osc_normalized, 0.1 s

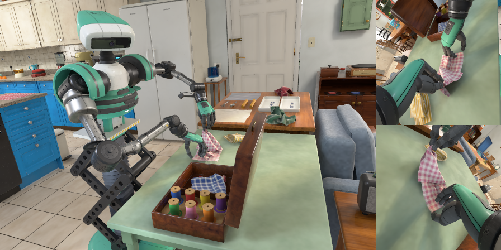R 391 78 26, 2 0 -100, 71 70 1, 31, tips 15 24 124, 21 69 125, 4 70 125, -12 71 121, -28 73 109. L 395 232 108, 0 0 -100, -64 77 0, 0, tips 13 -38 126, 21 -50 125, 4 -45 124, -12 -47 121, -27 -49 109. Base. Camera 810 -987 564, -37 87 -32, 93 36 -9

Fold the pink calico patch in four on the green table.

[0.001, 0.000, -0.007, 0.000, 0.000, 0.000, 0.36, 0.000, 0.000, 0.000, 0.000, 0.000, 0.000, 0.000, 0.000, 0.000, 0.000, 0.000, 0.000, 0.000, 0.000, 0.000, 0.000, 0.000, 0.000, 0.000, 0.000, 0.000, 1.00, 0.000, 0.000, 0.000, 0.000, 0.000, 0.000, 0.000, 0.000, 0.000, 0.000, 0.000, 0.000, 0.000, 0.000, 0.000, 0.000, 0.000, 0.000]
